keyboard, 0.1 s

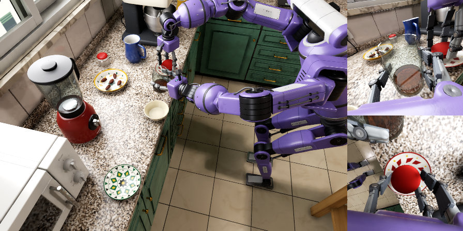R -24 816 1019, 0 100 0, -70 0 72, 74. L -69 811 880, -69 26 67, 70 0 72, 78. Camera 873, 0 78 62, 100 0 0

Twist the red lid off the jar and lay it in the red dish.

R> f5 x9 L> x9
